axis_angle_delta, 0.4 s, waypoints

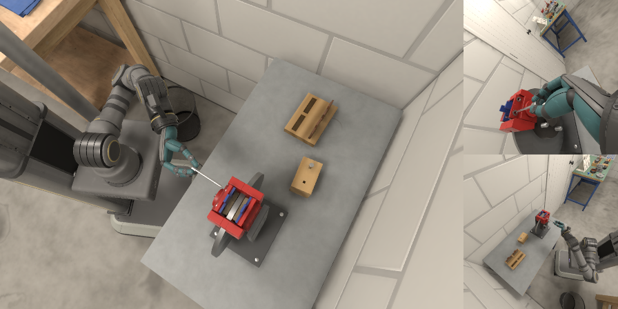R 393 -68 265, 90 -44 -1, -41 -83 -38, 6, tips 13 28 105, 20 46 105, 6 47 106. Base. Camera 554 -234 846, -12 33 -94, 99 12 -9

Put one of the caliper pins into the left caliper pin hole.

position: 0.3 -0.3 0.0; rotation: 0.01 -0.33 0.94 1.6; gripper: 0.0; thumb: 0.1 0.9 -0.2; index: -0.1 -0.4 -0.1; middle: -0.1 -0.5 -0.2
base: 0.0 0.0 0.0
